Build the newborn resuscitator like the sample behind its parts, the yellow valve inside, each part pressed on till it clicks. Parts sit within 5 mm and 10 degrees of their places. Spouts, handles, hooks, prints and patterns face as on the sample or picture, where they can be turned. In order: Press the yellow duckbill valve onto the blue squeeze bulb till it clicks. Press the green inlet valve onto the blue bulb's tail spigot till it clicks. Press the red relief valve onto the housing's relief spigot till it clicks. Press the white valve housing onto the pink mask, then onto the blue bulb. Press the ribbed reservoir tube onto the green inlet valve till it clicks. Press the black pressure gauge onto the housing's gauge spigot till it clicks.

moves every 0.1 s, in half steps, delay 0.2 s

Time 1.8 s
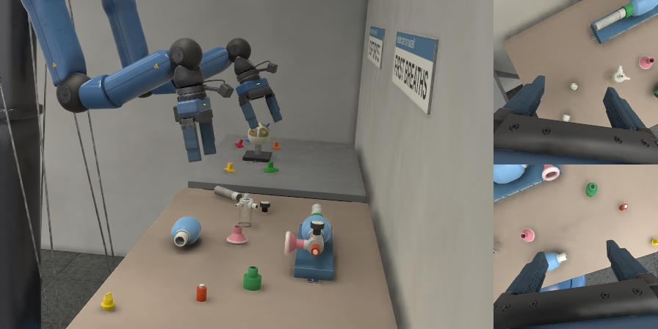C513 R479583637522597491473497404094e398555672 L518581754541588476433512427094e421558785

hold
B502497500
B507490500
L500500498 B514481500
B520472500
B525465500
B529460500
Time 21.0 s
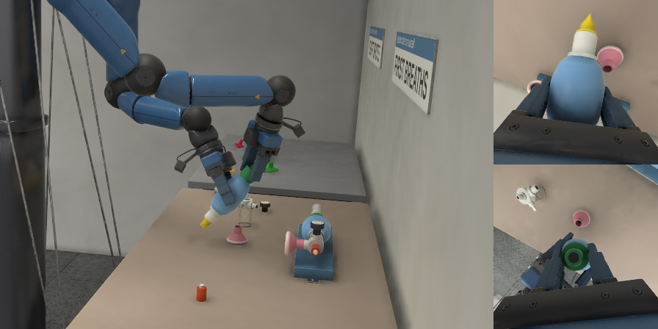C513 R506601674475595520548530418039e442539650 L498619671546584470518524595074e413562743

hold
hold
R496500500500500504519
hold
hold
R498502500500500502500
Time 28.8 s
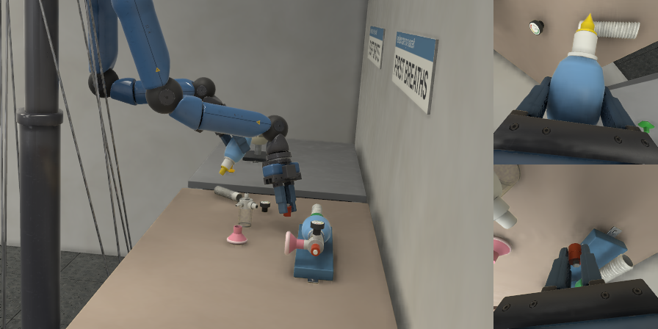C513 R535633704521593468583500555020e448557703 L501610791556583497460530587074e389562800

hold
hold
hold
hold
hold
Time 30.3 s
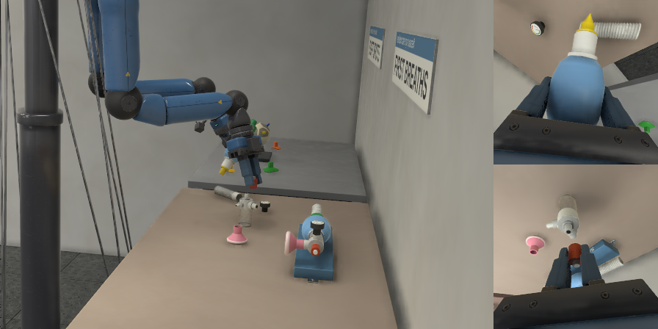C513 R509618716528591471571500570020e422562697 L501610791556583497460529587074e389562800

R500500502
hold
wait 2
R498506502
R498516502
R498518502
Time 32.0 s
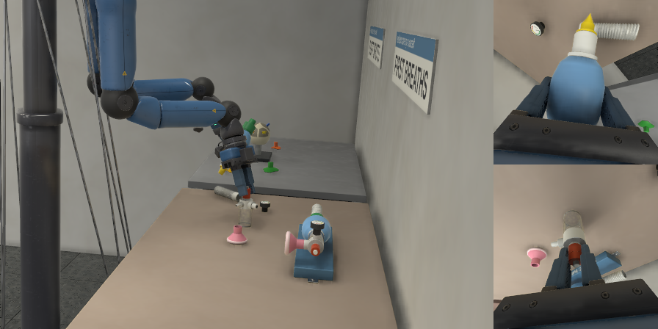C513 R506625718529591472570500572020e421562696 L500610791556583497460530587074e389561800

R498502498500500500500
hold
R500502500
hold
hold
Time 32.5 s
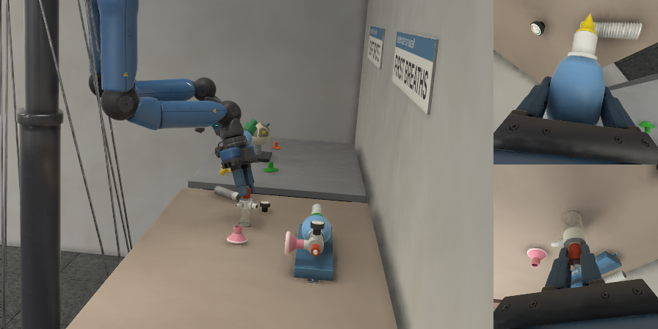C513 R506625718529591472570500572020e420562696 L501611791556583497460529587074e389562800

R500502498500500500540
R500502498500500500540
R500502500500500500540
R500502500500500500540
R500498500500500500540
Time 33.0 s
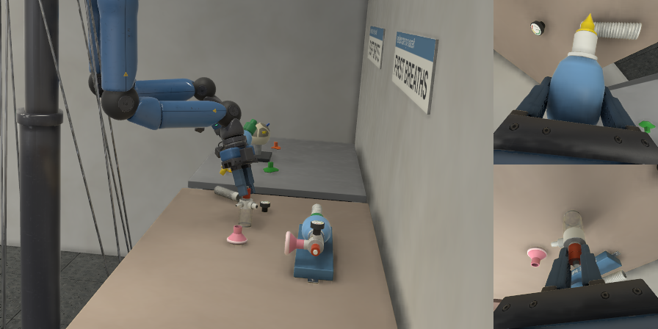C513 R506625718529591471570500572027e420562696 L501610791556583497460529587074e389562800

R500498500500500500530
hold
hold
hold
hold
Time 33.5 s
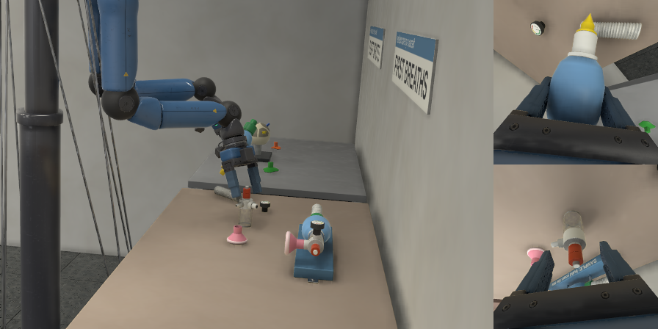C513 R506625718529591471570501572078e420562696 L501610791556583497460529587074e389562800

R498502498498500498500
R495512490493498491500
R492524481489496487500
R491538485491496489500
R494542496496498496467
R500530500
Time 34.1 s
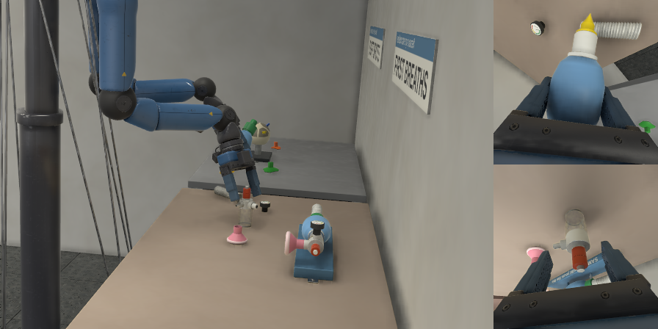C513 R506628716534588468569500573078e418562695 L501610791556583497460529587074e389562800

R502514500
hold
hold
hold
hold
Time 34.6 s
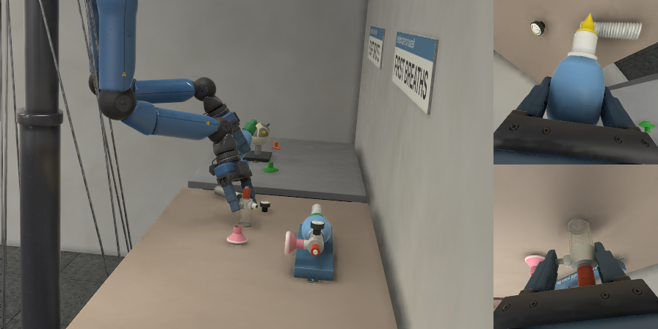C513 R505635715536587466568500573058e418562695 L501610791556583497460529587074e389562800

hold
R500480502508504501500
R498464502516508503500
R496468498522512506500
R497480492527516508500
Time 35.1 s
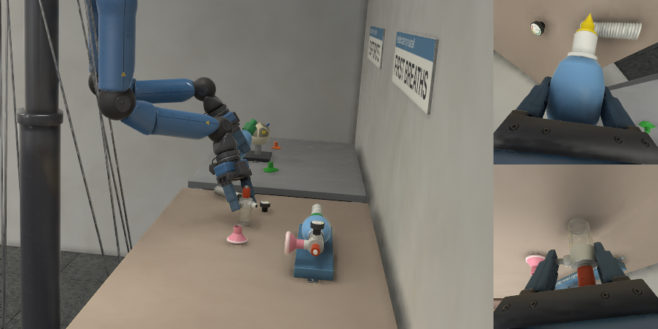C513 R505633715535588468569498572058e418562694 L501610791556583497460529587074e389562800

R493490485531518509500
R494494481532520507500
R496494482532520507500
R496494482531518509500
R494496479531518509500
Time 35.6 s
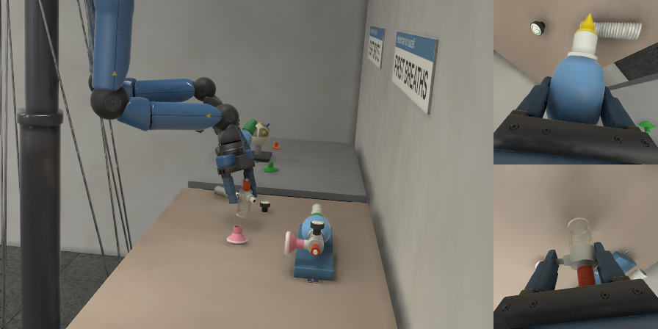C513 R504628712526596488580486559058e414561694 L501610791556583497460529587074e389562800

R494494477531518509500
R494494477531518509500
R494494477532518507500
R496496478532518507500
R496496478531518509500
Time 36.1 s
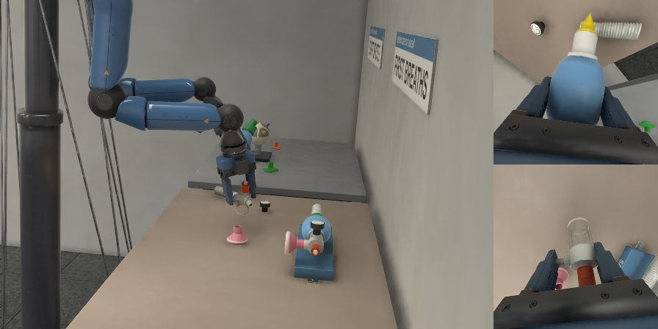C513 R502627707519597514590477538058e412561696 L501610791556583497460529587074e389562800

R496494478531518509500
R496492478531518509500
R496492476531518509500
R496492476531518509500
R496494478531518509500
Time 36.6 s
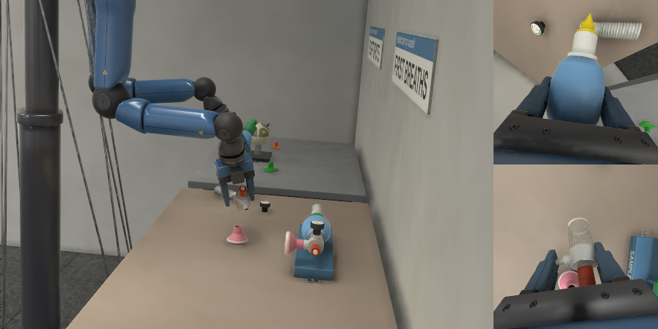C513 R501625701517590541596476514058e415561698 L501610791556583497460529587074e389562800

R498492476531518509500
R498492476531518509500
R498494476531518509500
R498494476531518509500
R498494476531518509500
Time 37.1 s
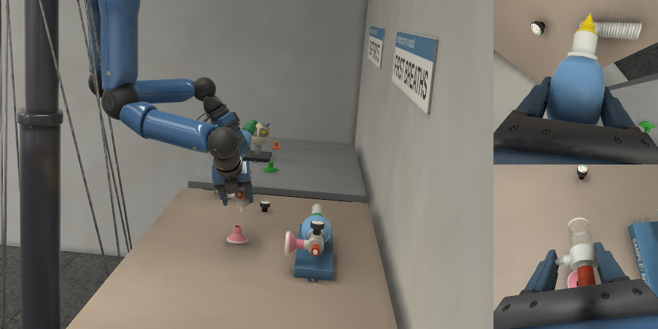C513 R500623694520575563598483490058e421562696 L501610791556583497460529587074e389562800

R498496478532518507500
R498500478530518507500
R498516480524514506500
R499526484516508505500
R501520492
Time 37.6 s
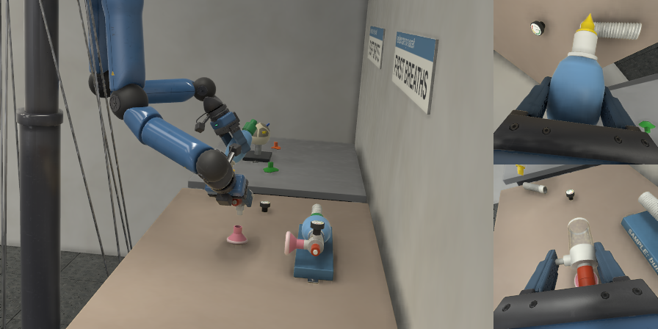C513 R500622687528554579595496470058e427561690 L501610791556583497460529587074e389562800

hold
hold
hold
hold
hold
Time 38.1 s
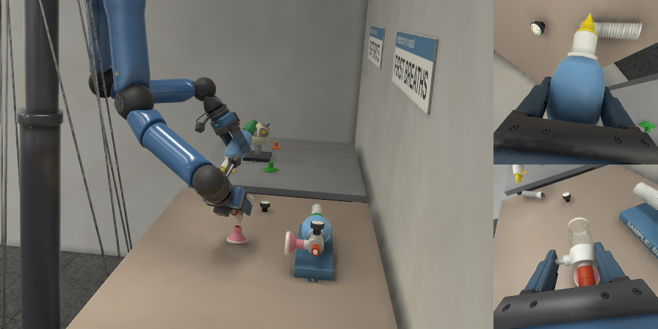C513 R500626685530549582594500466058e431561686 L501610791556583498460529587074e389562800

R498508498502502500500
R498516500
R498518500
R498518500
R500520502
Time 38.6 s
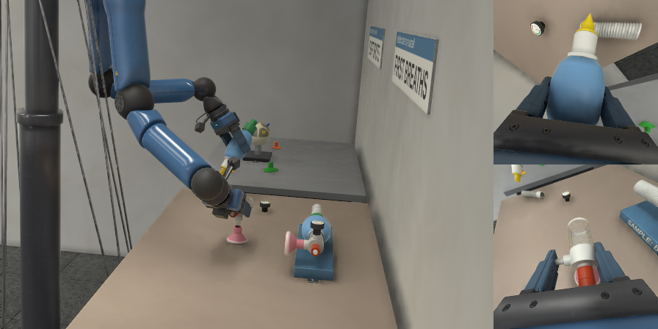C513 R499628685530549582594500465058e431560686 L501610791556583497460529587074e389562800

R500522502498500502500
R498526504498498504500
R497528506497500506500
R497526506
R497526506497500506500
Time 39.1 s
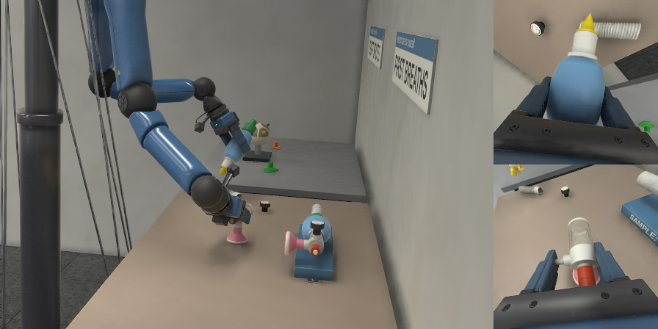C513 R499632685530549582594500466058e434560683 L501610791556583497460530587074e389562800

R498518504498500504500
R498512502500500502500
R498506500
R500502500500500500500
R500500500
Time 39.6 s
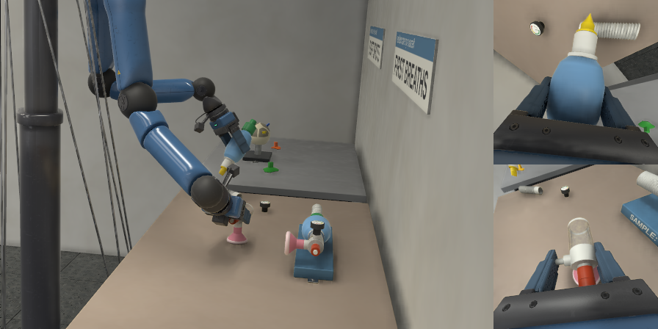C513 R499632685530549582594500466058e434560683 L501611791556583497460530587074e389562800

hold
hold
hold
R502472502500500504500 L523484488490498501500
R505440506501500508500 L546468476480498504500
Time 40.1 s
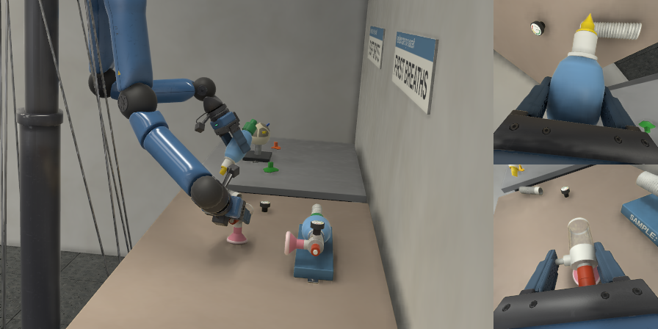C513 R499632685530549582594500465058e433560684 L501610791556583497460529587074e389562800

R522422520505502514500 L565454467473496506500
R539418533508504521500 L574448462469496505500
R547416540510504523500 L580446459465496507500
R549416542510504521500 L580446459465494507500
R549416542510502521500 L578442459465494505500
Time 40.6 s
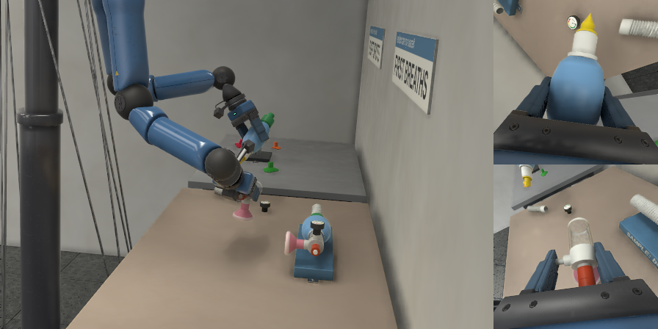C513 R505614690525550583592514464058e430561688 L516600783552583480456546577074e404561799

R549416542510502523500 L578440459465496505500
R547418542510504523500 L578442460467496505500
R549418540508504521500 L578442460467494505500
R549416542508504523500 L578442460465494505500
R549416542508504523500 L580440461465496505500
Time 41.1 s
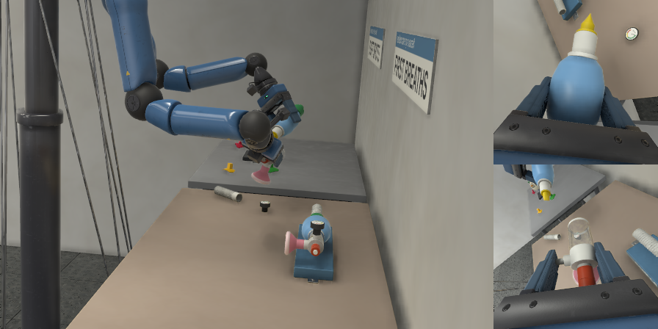C513 R519592702517547587586536463058e437560688 L539584771549576457449565556074e429553798

R549416540510504523500 L578442460467496505500
R549418540510504523500 L574444462469494505500
R546420544508504521500 L563450467471496506500
R544426548508504521500 L550460474478496504500
R540448550505502514500 L527478488488498501500
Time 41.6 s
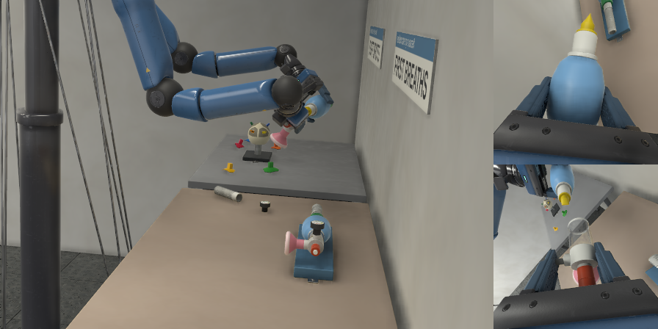C513 R533569714510543590574557464058e450556686 L560569760547562437442575532074e451539798

R532470547503502506500 L506492497
R516488529
hold
hold
hold
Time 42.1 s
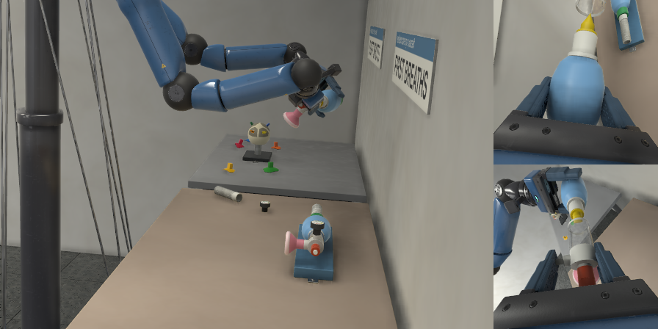C513 R542559724508541591568564465058e460552687 L565565757546558433441577525074e458532798

hold
hold
R512500529
R523500556498498500500
R520500548
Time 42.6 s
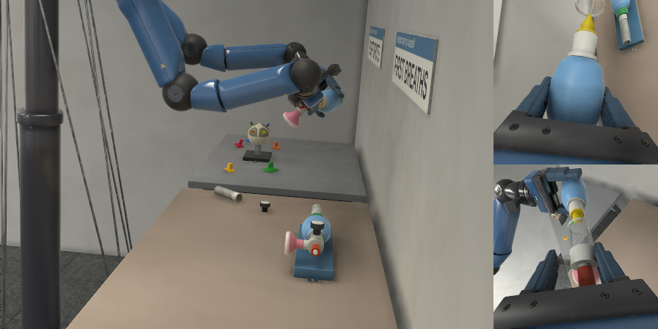C513 R542559724508540591568564465058e460552687 L565565757546558433441577525074e458532798

R512500527 L500500500
R510500523 L498500496
R512500529 L497500492
R510500529 L495500490
R508498527502500498500 L491502483
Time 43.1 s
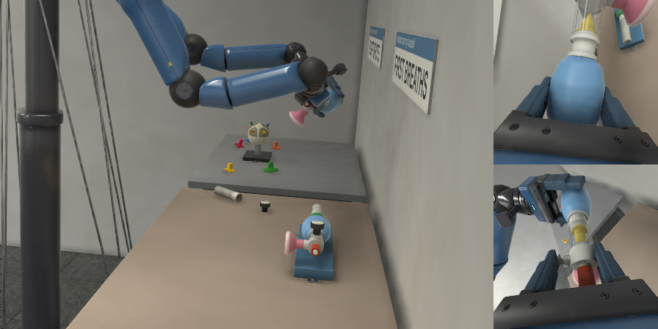C513 R547560735507542591568564465058e464551691 L565565758547558433441577525074e458532798

R507498533504498496500 L489504469498506502500
R507500539506498497500 L484506456
R505498535 L485506461498506502500
R504498528 L485504461
R502496520504498498500 L488502471
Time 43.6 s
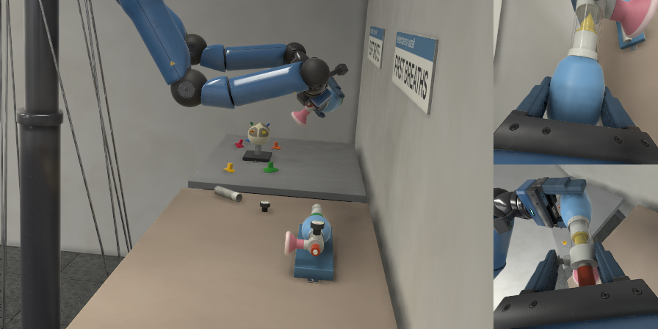C513 R548560738508541591569564465058e465550692 L565565758547558434441577525074e457532798

R501496512 L492500481500504502500
R499498508502498500500 L495500490500502500500
R499498506 L496500496
R500498504
R500498504
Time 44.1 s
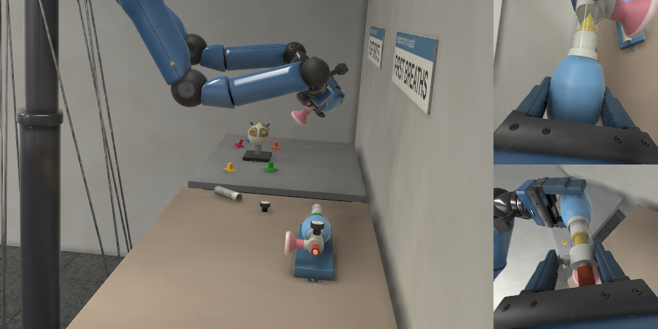C513 R548560738508542591569564465058e465550692 L565565757547558433441577525074e457532798

hold
hold
R498498504502500500519
hold
R500498504
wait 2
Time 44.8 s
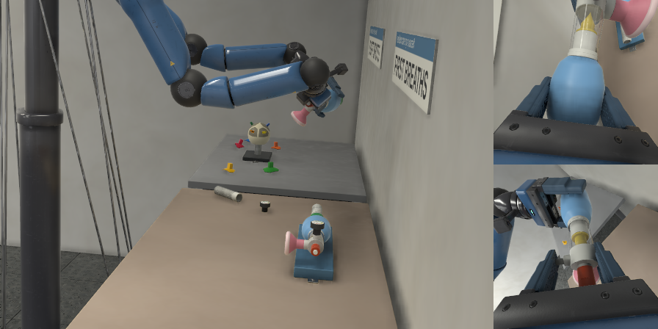C513 R548560738508542591568564465058e465550692 L565565757547558433441577525074e458532798

hold
R497492484498498498500
R496482457496498496500
R496486433493494491500
R497506417487486485500
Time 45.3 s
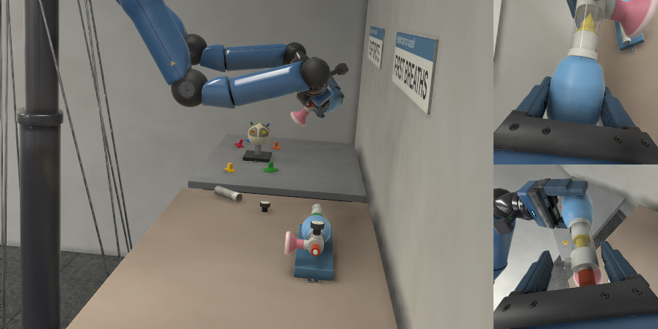C513 R548559737507541591569564465077e465550692 L565565757546558433441577525074e457532798

R497530415482480478496 L489490507
R497550421480480478500 L470476522
R491558445480480478493 L451464538
R480560478480478478500 L438454549
R469558509480476478500 L431450554
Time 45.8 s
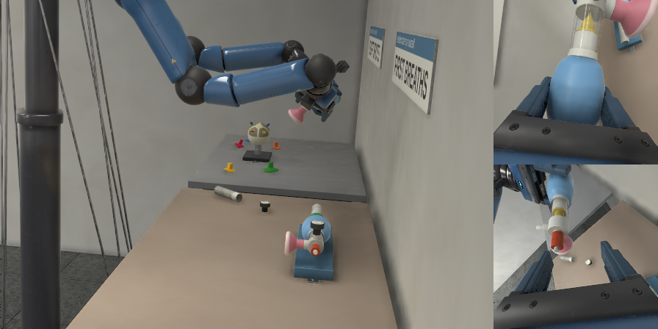C513 R547564716503552585582548468077e468547685 L562562759547558433441577525074e455535799

R463556531482474480500 L427450558
R460558543482474480495 L427456558498500502500
R459558553484476481500 L427462558498498502500
R457556561483474483500 L427470560
R452556566483472483500 L428478564500500500500
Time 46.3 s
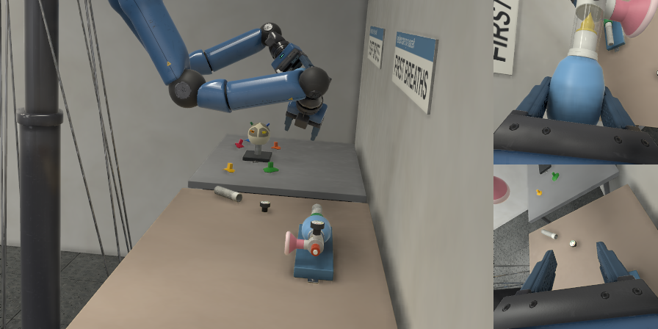C513 R539580719496567574595525482065e463551689 L544550774547558433441577525074e442545805

R452556570483472483495 L435484559
R450556572485472485500 L443492551
R452554572485472487500 L461496535
R452554572485472487500 L483498515
R452556572487470487495
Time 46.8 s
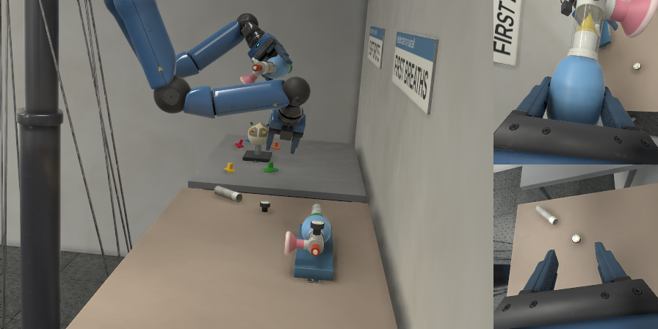C513 R526596738490579561599508506060e453556698 L526545790548558434441577524074e431551811

R452556570487470489500
R452554570487470489500
R452554572487468489500
R451554574487468491495
R452552572487468493500
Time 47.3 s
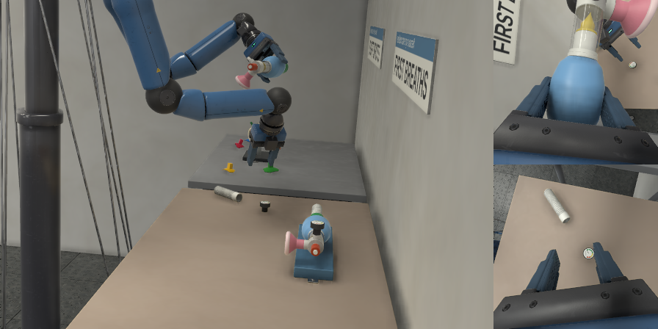C513 R513612758484588546594500534055e447557705 L524545792547558434440577524074e430552811

R452554568489468493500
R456554566491466493500
R463556555492474495500
R475554536494486497500
R484540519498494500497
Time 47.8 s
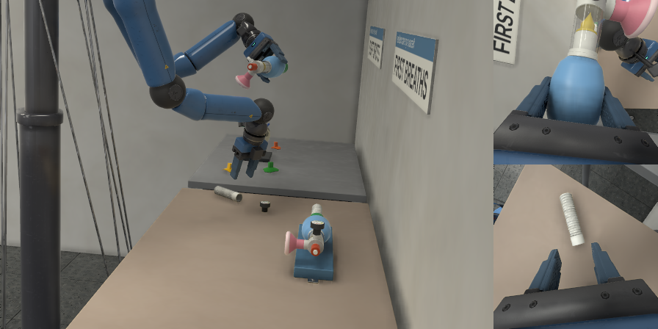C513 R500628778479593528579499562050e449555716 L524545792547558434441577524074e430552811

R493516507
hold
hold
L498498500
R500500500
